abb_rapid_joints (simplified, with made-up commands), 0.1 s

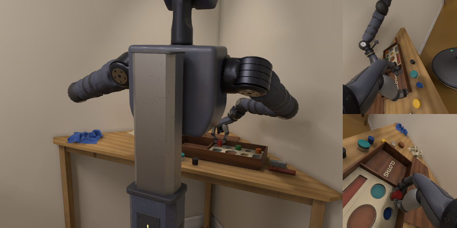R joints 63 17 -79 65 94 -55 -51, 572 12 59, 0 0 -100, 6 100 0, 19, tips 16 27 124, 24 62 126, 6 62 126, -10 43 55, -22 42 51. L joints 22 67 -25 129 93 -71 -35, 367 215 193, 0 0 -100, -18 98 0, 46, tips 15 -16 124, 23 -77 126, 6 -77 125, -10 -40 66, -21 -39 60. Torso joints 749. Base. Camera -849 -402 550, 87 42 -24, 44 -90 1
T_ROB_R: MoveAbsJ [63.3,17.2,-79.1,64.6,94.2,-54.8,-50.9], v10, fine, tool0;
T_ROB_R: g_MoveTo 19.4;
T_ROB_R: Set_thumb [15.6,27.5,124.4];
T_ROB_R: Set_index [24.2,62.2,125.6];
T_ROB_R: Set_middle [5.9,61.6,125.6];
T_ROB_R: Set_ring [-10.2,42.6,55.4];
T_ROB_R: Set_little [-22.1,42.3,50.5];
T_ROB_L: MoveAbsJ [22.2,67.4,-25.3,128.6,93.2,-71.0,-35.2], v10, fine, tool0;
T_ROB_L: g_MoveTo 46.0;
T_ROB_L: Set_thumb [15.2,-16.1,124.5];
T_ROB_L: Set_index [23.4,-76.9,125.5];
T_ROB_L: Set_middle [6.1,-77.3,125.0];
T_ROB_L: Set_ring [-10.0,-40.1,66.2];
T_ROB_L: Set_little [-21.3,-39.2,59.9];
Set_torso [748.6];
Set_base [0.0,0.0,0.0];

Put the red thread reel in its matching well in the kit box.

T_ROB_R: MoveAbsJ [63.4,17.1,-80.3,63.9,95.2,-53.7,-51.7], v50, fine, tool0;
T_ROB_R: g_MoveTo 4.4;
T_ROB_R: Set_thumb [17.2,41.5,121.0];
T_ROB_R: Set_index [22.8,54.6,123.4];
T_ROB_R: Set_middle [6.3,55.3,122.4];
T_ROB_R: Set_ring [-10.5,42.0,55.8];
T_ROB_R: Set_little [-21.7,42.3,50.5];
T_ROB_L: MoveAbsJ [22.0,67.3,-25.3,128.5,93.1,-70.8,-35.3], v10, fine, tool0;
T_ROB_L: g_MoveTo 45.7;
T_ROB_L: Set_thumb [15.3,-16.0,124.5];
T_ROB_L: Set_index [23.3,-77.2,125.5];
T_ROB_L: Set_middle [6.1,-77.3,125.3];
T_ROB_L: Set_little [-21.1,-39.3,60.1];
Set_torso [749.8];
